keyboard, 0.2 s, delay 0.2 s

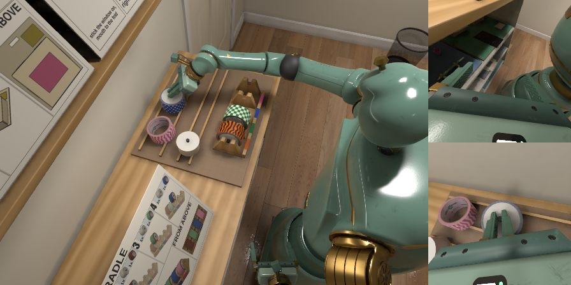R -172 877 736, -69 72 -9, -13 1 99, 10. L 172 1027 206, -4 47 88, 100 4 2, 110. Camera 1823, -1 86 51, 100 1 0

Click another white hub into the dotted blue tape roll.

R> d1 f2 x10
